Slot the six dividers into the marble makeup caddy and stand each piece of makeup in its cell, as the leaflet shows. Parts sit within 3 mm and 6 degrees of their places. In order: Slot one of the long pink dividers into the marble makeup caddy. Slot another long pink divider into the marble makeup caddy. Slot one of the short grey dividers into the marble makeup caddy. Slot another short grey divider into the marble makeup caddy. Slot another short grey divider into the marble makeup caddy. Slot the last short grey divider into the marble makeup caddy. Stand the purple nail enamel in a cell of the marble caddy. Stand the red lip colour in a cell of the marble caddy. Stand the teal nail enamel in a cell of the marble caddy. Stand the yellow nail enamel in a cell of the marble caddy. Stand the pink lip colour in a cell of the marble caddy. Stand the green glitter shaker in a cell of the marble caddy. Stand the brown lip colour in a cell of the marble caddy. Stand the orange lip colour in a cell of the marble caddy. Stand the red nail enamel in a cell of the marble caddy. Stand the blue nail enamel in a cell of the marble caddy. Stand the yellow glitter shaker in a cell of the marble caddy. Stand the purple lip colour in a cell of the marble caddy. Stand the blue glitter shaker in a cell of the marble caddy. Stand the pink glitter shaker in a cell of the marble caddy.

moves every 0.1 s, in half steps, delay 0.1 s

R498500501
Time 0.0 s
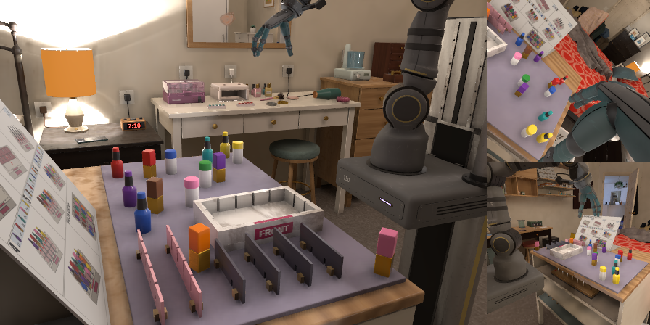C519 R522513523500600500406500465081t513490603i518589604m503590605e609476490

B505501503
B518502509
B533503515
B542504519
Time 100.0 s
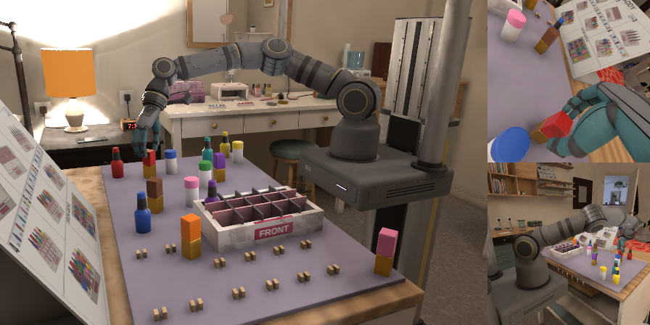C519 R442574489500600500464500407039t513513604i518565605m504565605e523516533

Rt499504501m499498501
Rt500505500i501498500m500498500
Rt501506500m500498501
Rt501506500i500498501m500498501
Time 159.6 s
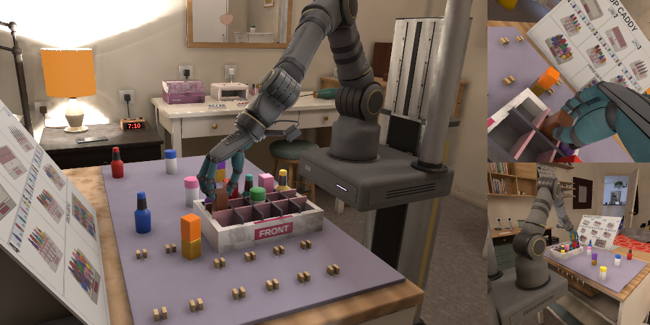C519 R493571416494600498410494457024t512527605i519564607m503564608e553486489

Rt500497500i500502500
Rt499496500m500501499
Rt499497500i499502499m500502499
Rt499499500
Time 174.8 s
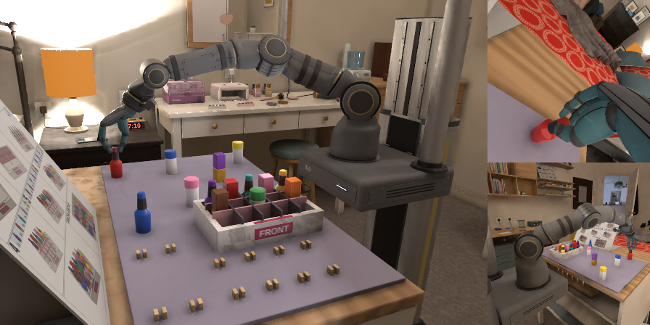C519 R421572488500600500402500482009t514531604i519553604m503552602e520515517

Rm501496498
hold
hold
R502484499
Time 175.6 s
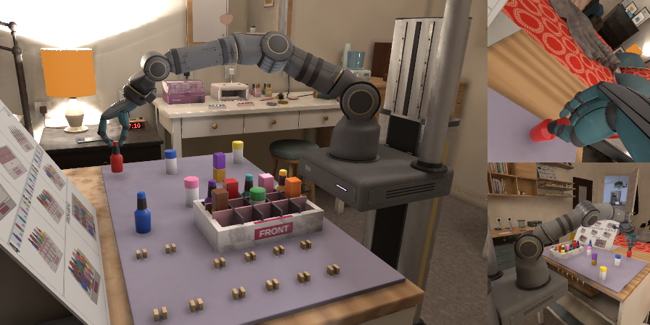C519 R423567486500600500402500481009t513531604i518553604m504552602e521512517

R576454436500464500500e538444527
R585466432500458500500
R587472429500456500500
R588476427499454498500
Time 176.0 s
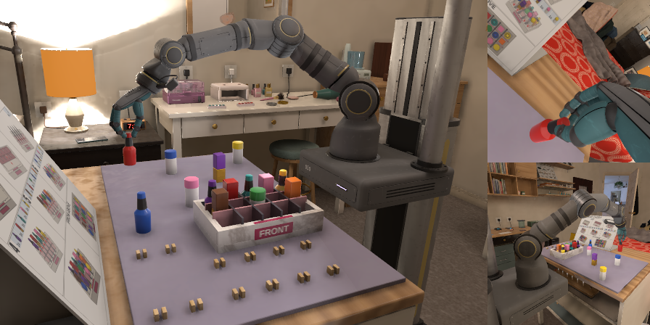C519 R435559476500600500408500461009t513531604i518553604m504552602e528502521

R588478427499454498500
R588480427499454498500
R586478428498454499500
R586478428498454499500
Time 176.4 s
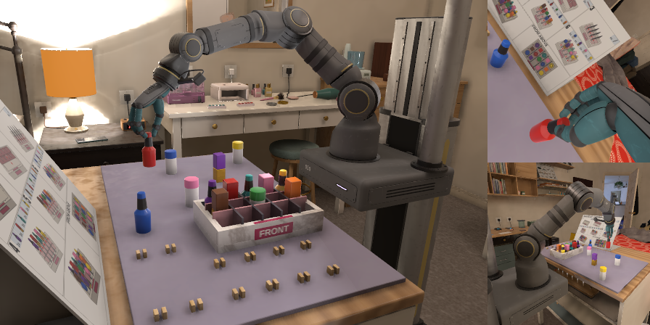C519 R450555463500600500421500438009t513531604i518553604m504552602e533497524

R586478428499454498500
R588478427499454498500e506498509
R586478428500454500500e502502506
R587478429499454498500
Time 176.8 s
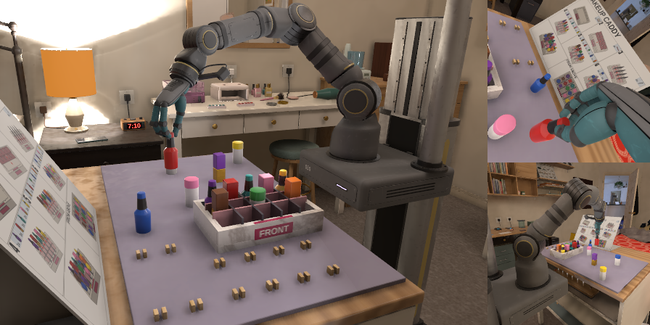C519 R465552450500600500441500419009t513531604i518553604m504552602e536494525

R587478429499454498500
R586478428499456498500
R586478428500456500500
R588478427500456500500
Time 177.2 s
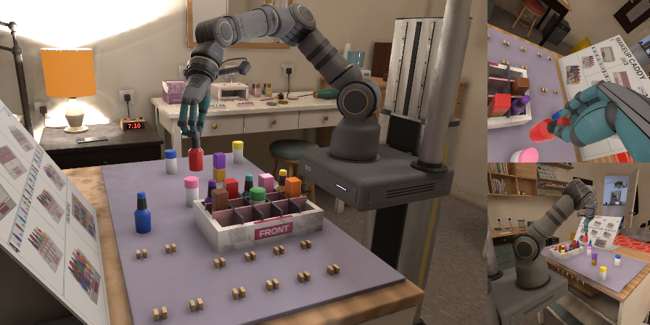C519 R480548438500600500465500406009t513531604i518553604m504552602e535495525

R588478427498458499500
R583482432499466498500
R575488439499476498500
R556502454
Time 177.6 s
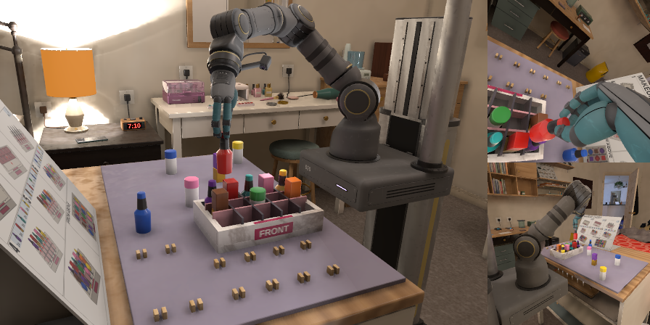C519 R495545425500600500488500401009t513531604i518553604m504552602e534495521

R535514470
R515514488
R505508497
R501502502498500501500
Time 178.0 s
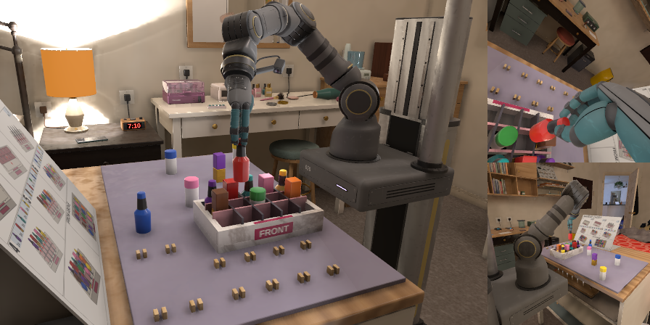C519 R501547420500600500491500400009t513531604i518553604m504552602e534494517

R499500502
hold
R498500501e494506502
R498514501502500501500
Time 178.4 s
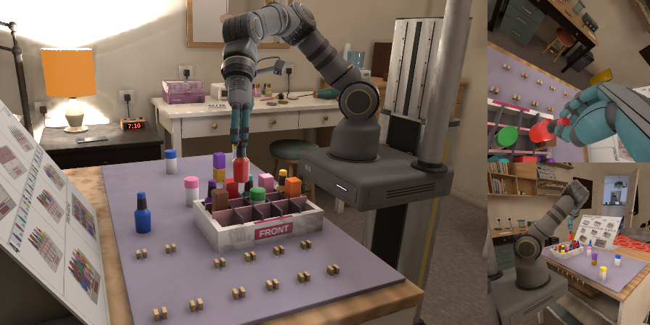C519 R501547420500600499491500400009t513531604i518553604m504552602e534494518

R496530501
R496550501502500501500
R496562501502500501500
R498568501
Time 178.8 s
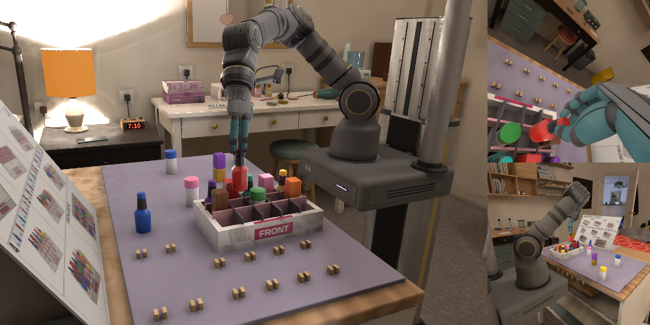C519 R501553420500600501491501400009t513531604i518553604m504552602e533496517

R501570502
R501562502
R501554502
R500540500
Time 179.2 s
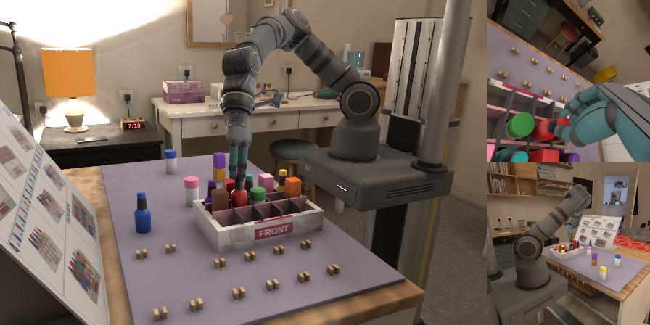C519 R501564420499600502491502400009t513531604i518553604m504552602e531498516

R500530500
hold
hold
R499502502
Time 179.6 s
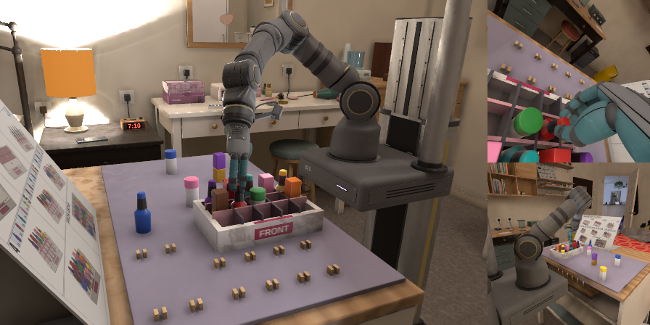C519 R501569420499600502491501400009t513531604i518553604m504552602e530499515

hold
hold
Rt499497500i500502500m500502500
Ri499502500
Ri499502500m501502500
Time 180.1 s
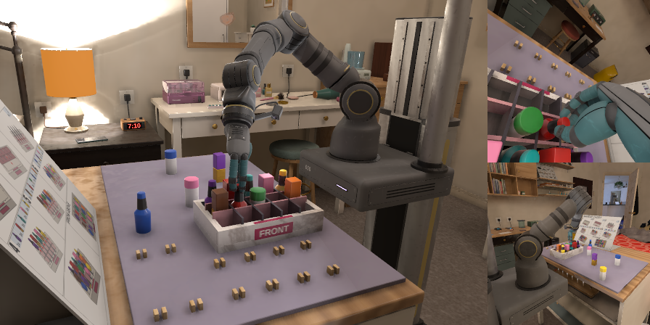C519 R501569420499600502491501400011t513529604i518554604m504552602e530499515

Rt499498500i499502500m501502500
R500498500t499500500i500502500
Ri501502500m500502500
Rt500501500i501502500
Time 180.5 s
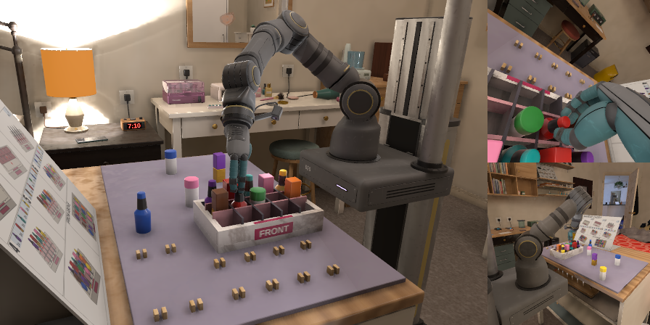C519 R501569420499600502491502400016t512528604i518556604m505555602e530499515

Rm499503501
Rt500499500i500499500m499501501
Rm499499500
Rm500498500
Ri499498500
hold
R500496500t501495501i500501502m500501503
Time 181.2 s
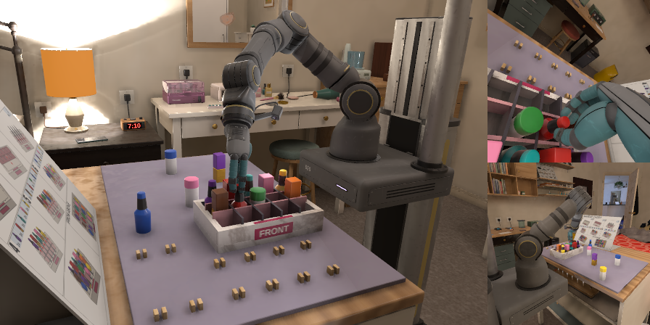C519 R501569420499600502491502400016t511527604i518555604m504555602e530499515

R498482501
R492466500500502500500t501496500i500501501m500501502
R467460499498512501500
R441464497498524501500
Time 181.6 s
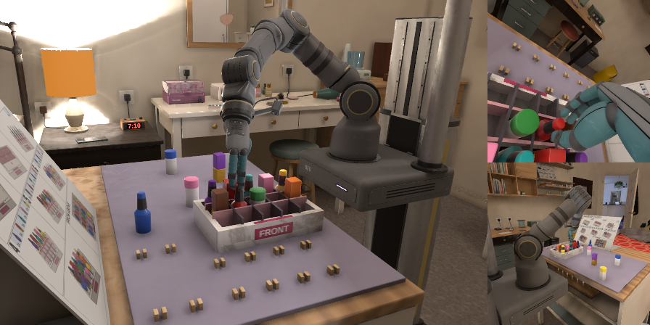C519 R500566420499600502490501400022t512523605i518557606m504556605e530499516

R422474494498536501500
R415484491500542500500e500500467
R413488492500546500500e499502463
R413490492500548500500
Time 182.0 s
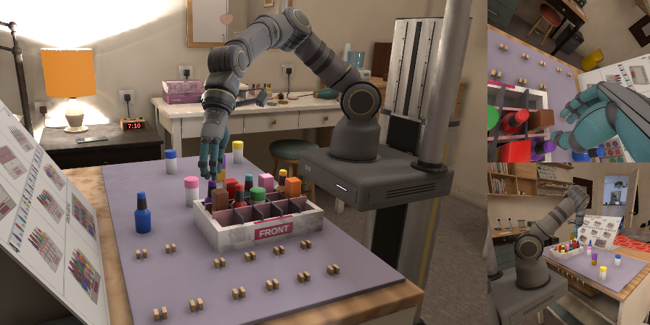C519 R487562419500600501470501404022t513522604i518557605m504556605e531498512

R415490493498548501500
R415492491498548501500
R415494493498548501500
R413498492499546502500
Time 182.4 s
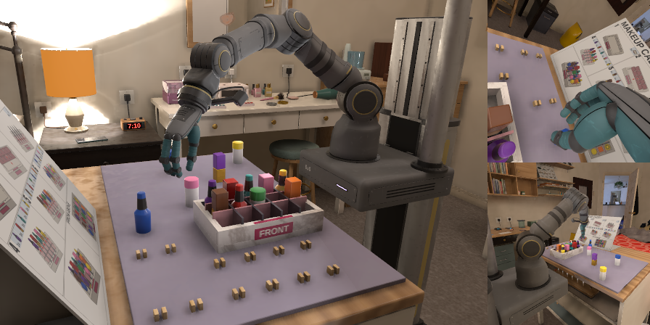C519 R473560418501600501445501417022t513522604i518557605m504556605e530499505

R415508493499544502500
R422520494499538502500
R443530494501526502500
R464534497501514502500
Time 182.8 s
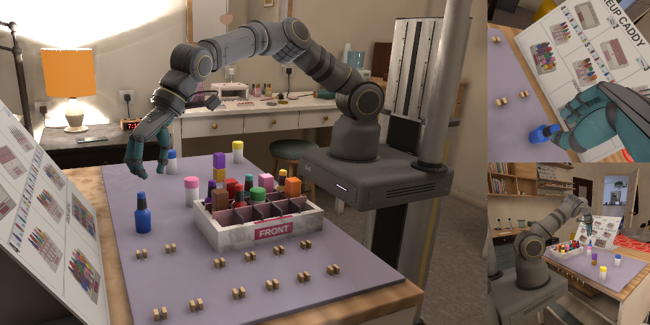C519 R459562416500600500426500433022t513522604i518557605m504556605e528504496

R485526498
R494514502
hold
hold
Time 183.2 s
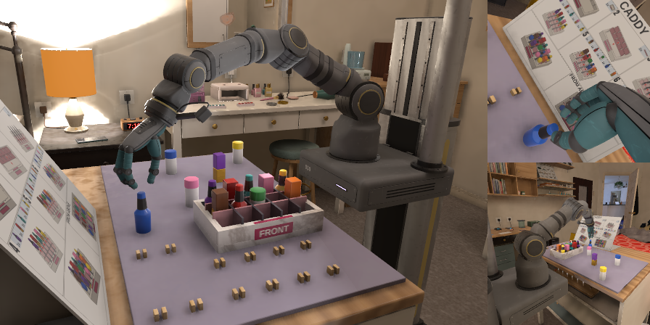C519 R456566416500600500423500436022t513522604i518557605m504556605e527508492

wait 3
R498514501t500497500i500503500m500503500
R498526501
R498536499i500502500
R498534501
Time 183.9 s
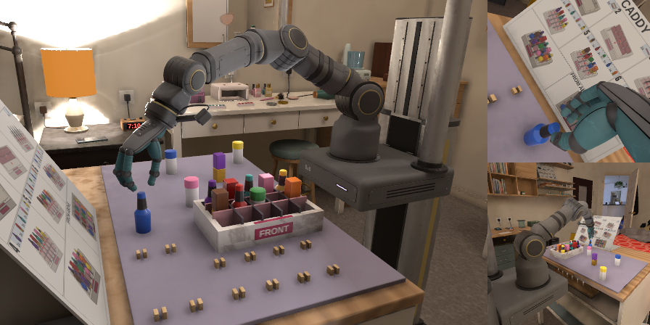C519 R456568416500600500423500436026t512520604i518559605m504559605e527509492

R498522501
R499510502
hold
hold
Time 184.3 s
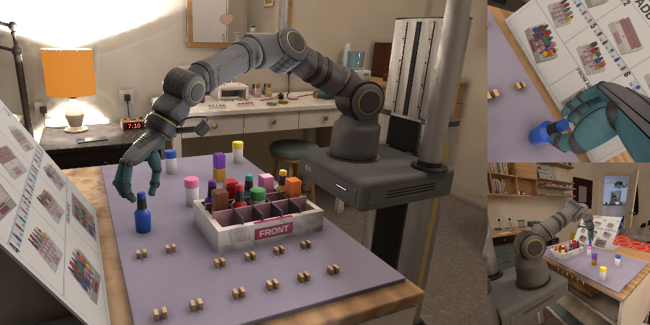C519 R455572416500600500423500436028t512519604i518559605m504559605e526510492

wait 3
Rt499501501i501498500m499498500
Rt500505500i501495499m500496499
Rt500506499
Rt501507499i500496499m500496498
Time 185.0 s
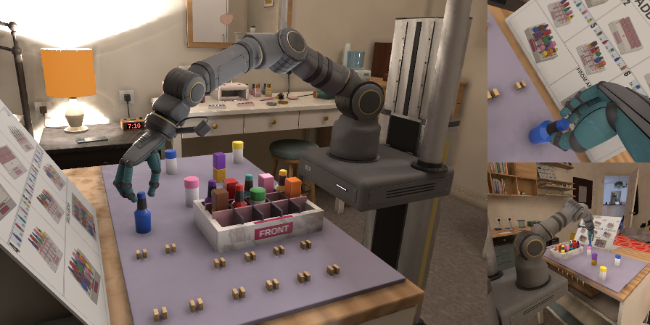C519 R455573416500600500423500436022t512522605i518556605m503557605e526510492

Rt501506499i500496499m500496498
Rt501505499i500496498m500496498
Rt501505499i500496498m500496498
Rt501505499i500496498m500496498
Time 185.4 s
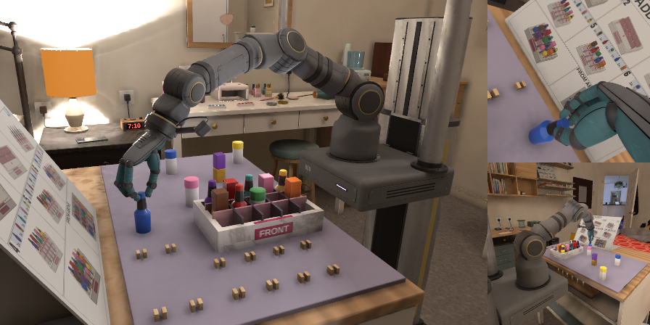C519 R455573416500600500423500436012t513528604i519552603m503552602e526510492

Rt500505499m500496498
Rt499505499i500496499m500496498
hold
Rt499506499
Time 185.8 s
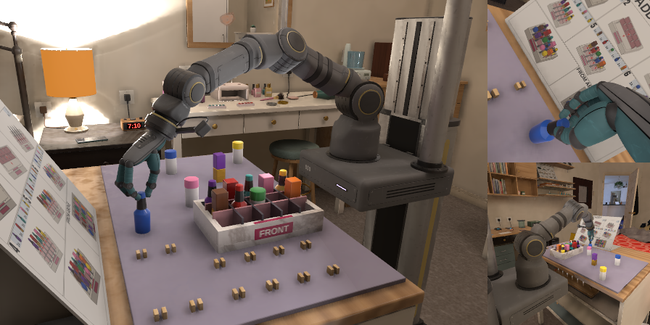C519 R455573416500600500423500436009t513528604i519550603m503549601e526510492

hold
R500496500
R500484500
R502466501
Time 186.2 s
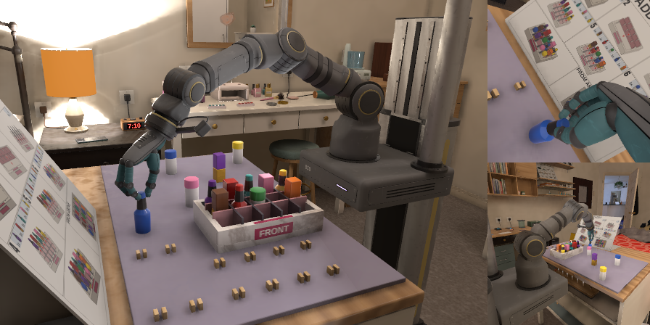C519 R455572416500600500423500436009t512529604i519550603m503549601e526510492

R507438502500494500500
R518416506500490500500
R540402510499482498500e516458537
R566400514499476498500
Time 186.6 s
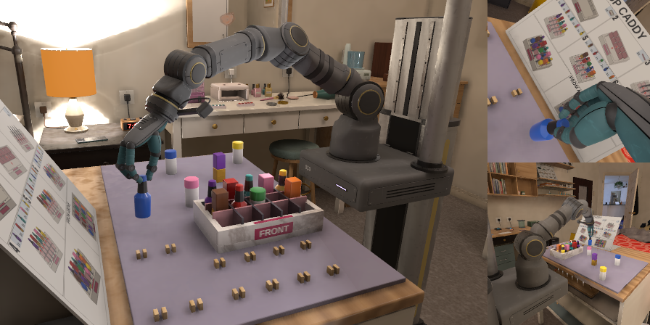C519 R457562416499600500426500433009t512528604i519550603m503549601e527507493

R590412520499472498500
R609428521500470500500
R622450524500468500500
R628466524499468498500
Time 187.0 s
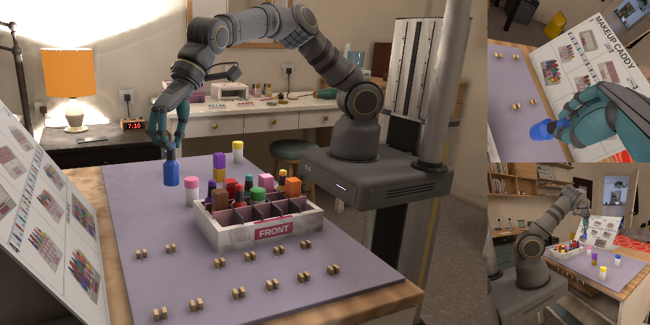C519 R472547419499600500437499422009t512528604i519550603m503549601e533496502

R631482527499470498500
R631488527501470498500e565456557
R633492527501470498500
R631494525501470498500
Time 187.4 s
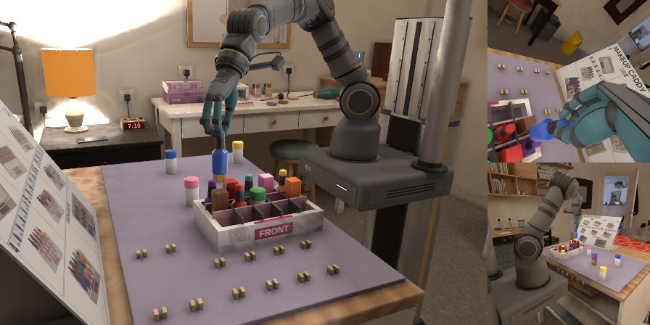C519 R495544423499600499452499412009t512528604i519550603m503549601e545486512

R620500524501476498500
R603506522501482498500
R573516516
R544522511
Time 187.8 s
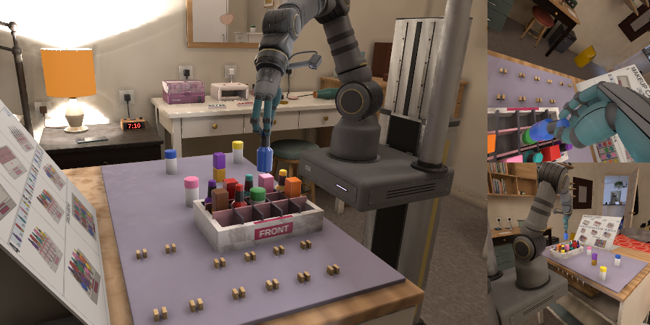C519 R515544427499600500465500406009t512528604i519550603m503549601e556481520

R520518505
hold
hold
hold
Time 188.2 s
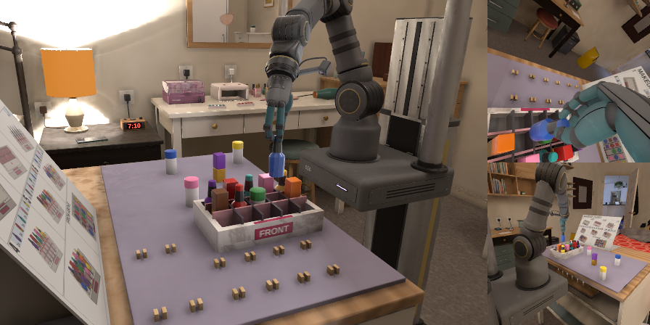C519 R519547428500600500466500406009t512528604i519550603m503549601e558480522

hold
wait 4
R498514501506500500500
R500532500513500501500
R500552500513500501500
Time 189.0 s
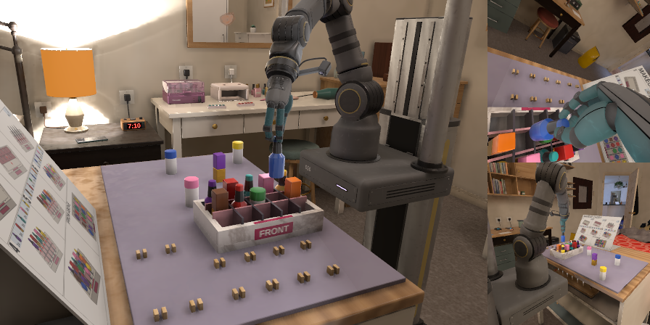C519 R519548428500600502466502406009t512528604i519550603m503549601e558480521

R500562500510500499500
R499570502
R501570502
R501564502
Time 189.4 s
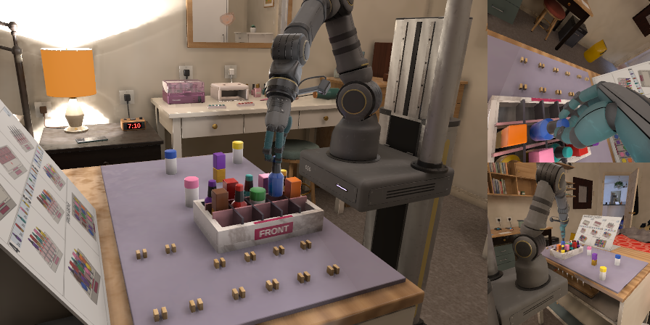C519 R519559428500600508466508406009t512528604i519550603m503549601e557480516

R500554500
R498540501
R498530501
hold
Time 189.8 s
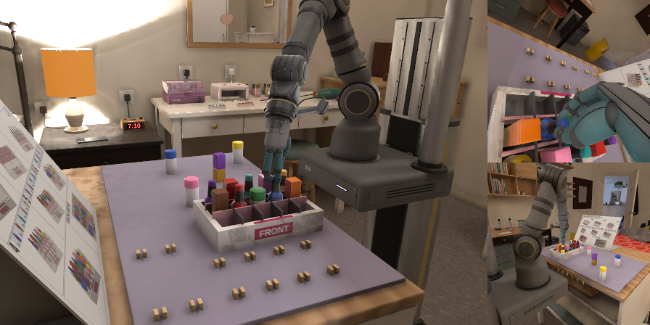C519 R519568428500600508466507406009t512528604i519550603m503549601e554481513

hold
R499502502
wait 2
Rt499497500i499502500m500502500
Rt500497500m501502500
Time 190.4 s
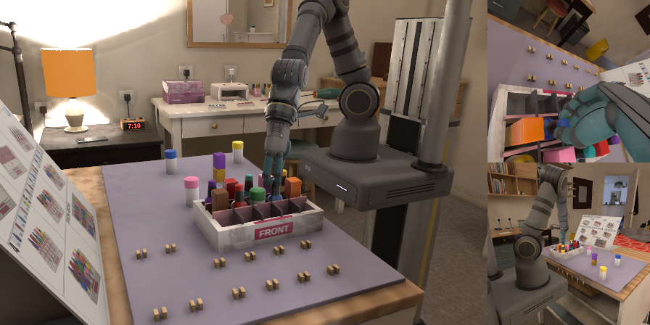C519 R519569428500600508466507406009t512528604i519550603m503549601e553481512

hold
Rt500497500i499502500m500502500
Rt499497500i500502500m500502500
Rm499502500
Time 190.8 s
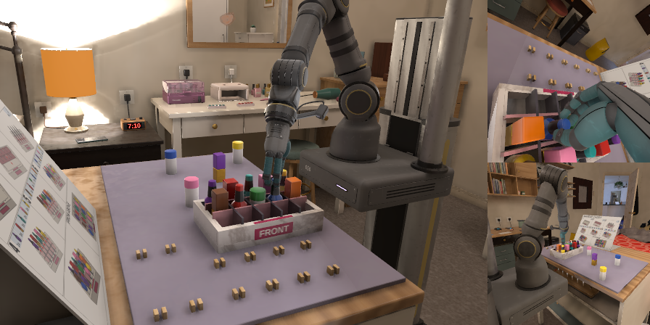C519 R519570428500600508466507406014t512525604i518552603m504551601e553481512

Ri501502500m500503500
hold
Ri500502501m500502501
Ri499498500m500498500
Ri499498500m500498500
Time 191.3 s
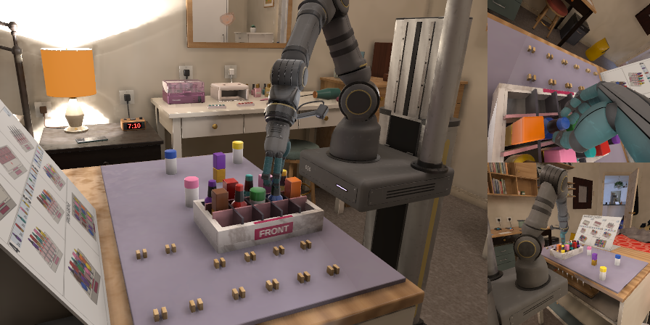C519 R519569428500600508466507406020t511523604i519555603m504555601e553481512

Rm500498500
Ri500498500m500498500
R500498500t502502500i500503502m500504504
R500484500i500502502m500502504
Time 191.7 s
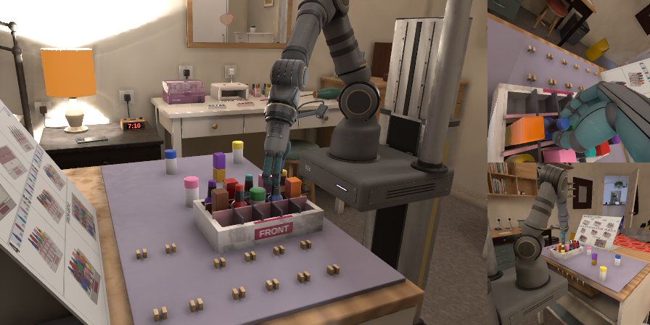C519 R519569428500600508466507406018t511523604i518553603m503553601e553481512

R497466503t502503500i500504502m500505503
R486450516t501507499i500498500m500500501
R469444533t500501500i500499500
R446462560t500498500i500498500m500497500e491508560
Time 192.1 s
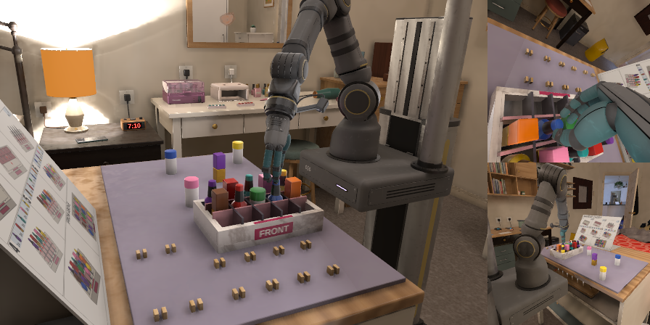C519 R518565429500600508466507406018t513527604i518556605m503557605e555481514

R426482582498500501500m500498500
R414500597
R413504602496500501500
R416506605
